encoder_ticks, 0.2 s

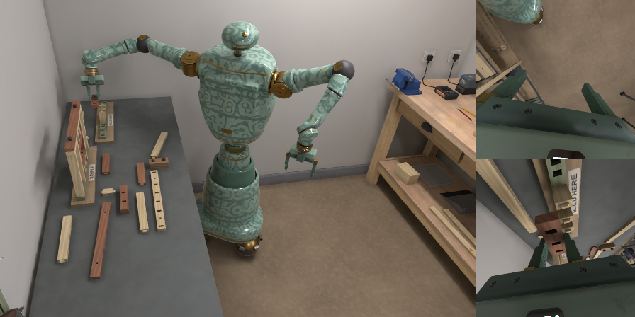R joints 78 107 -89 65 159 -87 -61, 274 -703 986, 40 29 -87, -57 82 1, 31. L joints -11 127 -21 129 108 -42 45, 310 422 927, 0 0 -100, 1 100 0, 110. Torso joints 325. Base. Camera 1749 591 2021, -76 -25 -60, -36 93 7
2939,3269,1036,2788,3855,1055,1355,31,1920,3491,1806,3520,3278,1568,2565,110,325,0,0,2048

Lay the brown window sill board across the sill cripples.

2941,3264,1008,2789,3857,1083,1332,0,1921,3491,1806,3520,3277,1568,2566,110,325,0,0,2048
